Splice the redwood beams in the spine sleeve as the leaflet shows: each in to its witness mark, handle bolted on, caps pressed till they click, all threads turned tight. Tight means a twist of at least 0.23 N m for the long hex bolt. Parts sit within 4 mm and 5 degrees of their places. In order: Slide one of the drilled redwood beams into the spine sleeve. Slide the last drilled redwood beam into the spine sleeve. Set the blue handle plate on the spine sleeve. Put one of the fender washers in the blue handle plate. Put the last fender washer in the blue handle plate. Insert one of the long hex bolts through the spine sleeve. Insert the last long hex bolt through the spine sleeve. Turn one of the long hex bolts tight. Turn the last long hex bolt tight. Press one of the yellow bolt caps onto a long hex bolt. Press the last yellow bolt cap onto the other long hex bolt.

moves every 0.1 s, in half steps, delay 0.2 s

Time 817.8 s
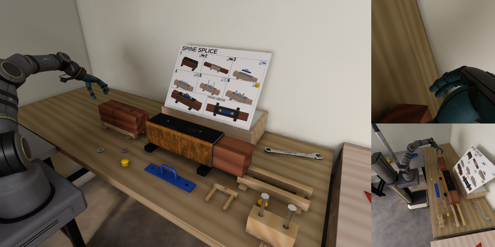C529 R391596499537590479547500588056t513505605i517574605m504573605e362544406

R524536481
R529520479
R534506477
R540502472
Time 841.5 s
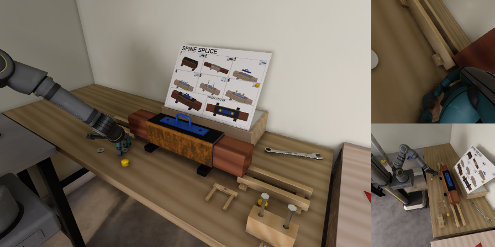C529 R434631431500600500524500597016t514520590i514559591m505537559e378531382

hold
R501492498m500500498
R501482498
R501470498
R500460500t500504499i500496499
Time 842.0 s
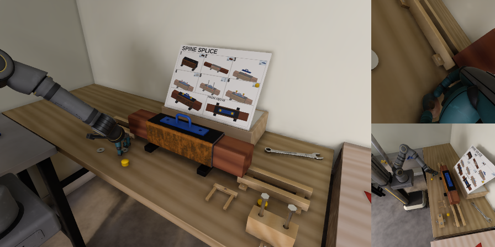C529 R434631431500600500524500597016t514520590i514559591m505537556e378531382

R502444501500498500500e487474472
R503428499i500497499
R504402500500496500500t500502500i500498500
R506400500t500502501i500497501m500500508
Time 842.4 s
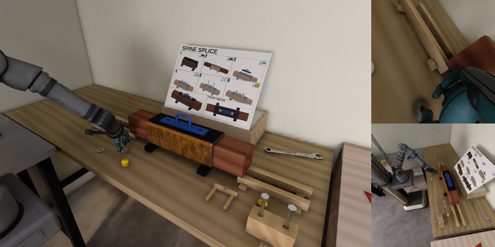C529 R434626431500600500524500597011t514523590i515555591m505537554e377528379

R506428500t500502501i500497501
R504464500t500503501i500496501
Rt500503500i500496500
Rt500503500i500495500
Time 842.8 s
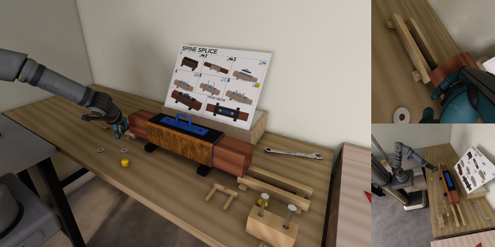C529 R434611431500600500522500598007t514525590i515552591m505536560e375522371

Rt500503500i500495500
Rt500503500i500495500
Rt500503500i500495500
Rt500504500
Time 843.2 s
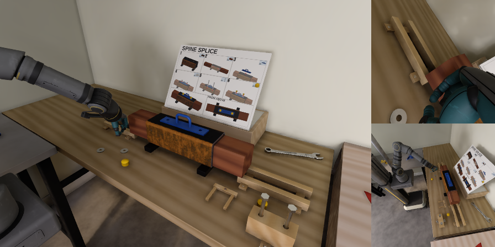C529 R434610431500600500522500598001t514528591i515547592m505537562e374522370

R501506498t500498500i499506500
R501532498500502500500t500491501i498513500
R500560496499504502500t499486501i498516500
R500576496t499488499i498514499
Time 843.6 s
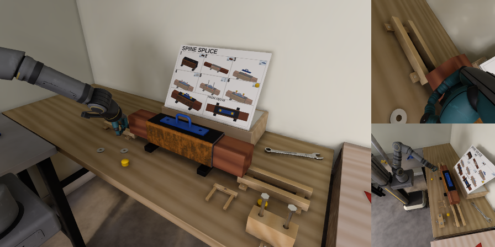C529 R434610431500600500522500598000t514532591i516544592m505537562e374522370

R500572496t499491499
R501550498500502500500
Ri500502500
hold
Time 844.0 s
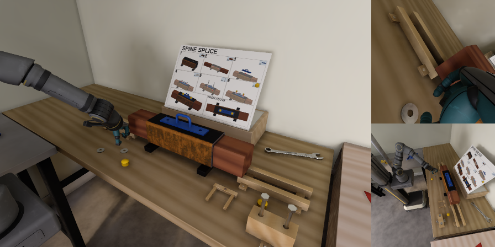C529 R434620430500600500524500597019t513518591i514562591m505537562e376525375

hold
hold
R498516499
R496532500
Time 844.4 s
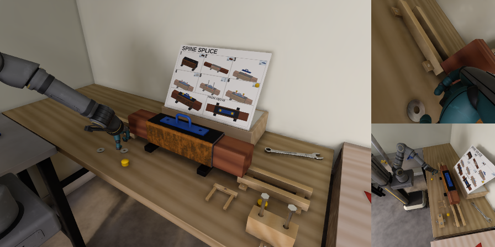C529 R434623430500600500524500597022t513516590i514563591m505537562e377527377

R496542500
R496538500
R498530499
R500524500
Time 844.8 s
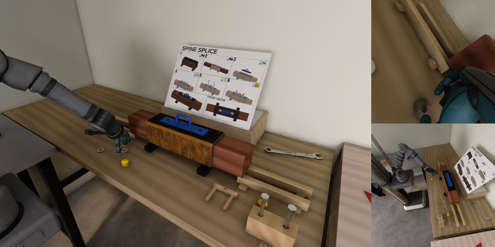C529 R433628430500600500524500597022t513516590i514563591m505537562e377528379

R500516500
hold
hold
hold
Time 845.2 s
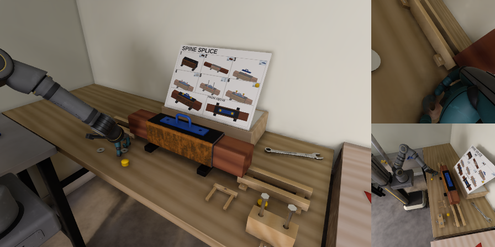C529 R433631431500600500524500597022t513515590i514563591m505537562e378530381

Rt501503500i500498501
Rt501505500i500496501
hold
Ri501496501
Rt500502500i500496501
Ri500496501
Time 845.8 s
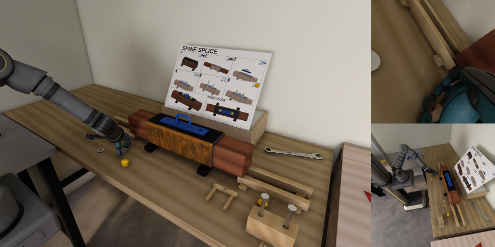C529 R433631431500600500524500597017t514519590i514561591m505537562e378530381

Rt500498500i500500501
Rt500500499i500498499m500500499
Rt500502499i500497499m500500497
Rt500503499i500496499
Rm500500497
